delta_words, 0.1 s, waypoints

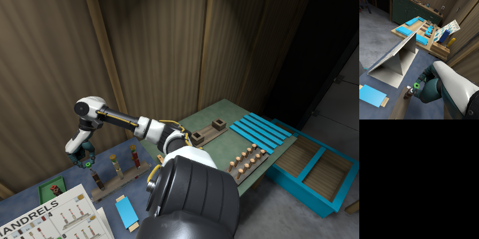R -353 525 364, 15 97 -20, -79 0 -61, 5, tips 15 31 124, 16 59 126, 7 44 66, -10 41 59, -22 40 53. Base. Head -79 40. Camera 1559, 0 64 77, 100 0 0

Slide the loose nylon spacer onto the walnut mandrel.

R down 7 cw 1 close 5t501506499i501494498m500500500r500500501l500500500 B500500500 E501500
